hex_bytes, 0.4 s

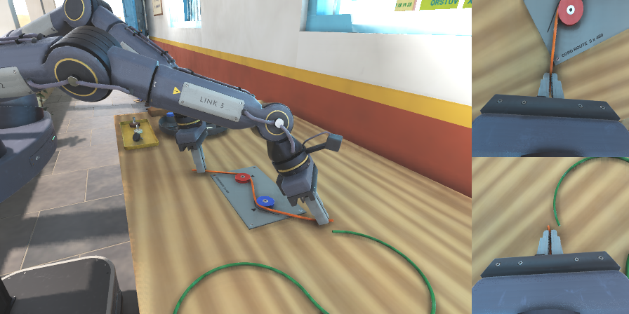R 177 347 451, 50 85 -13, -29 3 -96, 4. L -92 347 663, 18 98 -2, -15 1 -99, 4. Camera 367, 0 43 90, 100 -1 0

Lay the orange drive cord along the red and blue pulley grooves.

80672D8078B48266E9FFF8007FF800800800800FF5
